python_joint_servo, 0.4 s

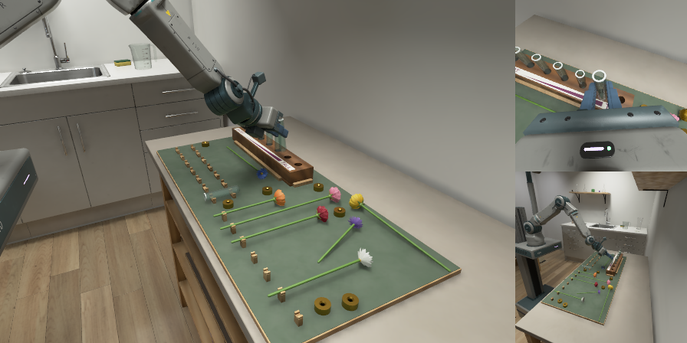R joints -11 52 -6 92 -45 -23 25, 778 142 953, 73 33 -59, 51 -85 15, 19. Torso joints 588. Base. Camera 440 -679 1273, 28 85 -44, 95 -33 -2
arm.servo_j([-0.190, 0.900, -0.099, 1.611, -0.782, -0.408, 0.436])
arm.gripper.move(0.019)
torso.move(0.588)
base.move(0.000, 0.000, 0.000)

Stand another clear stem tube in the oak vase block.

arm.servo_j([-0.175, 0.958, -0.062, 1.534, -0.666, -0.381, 0.527])
arm.gripper.move(0.013)
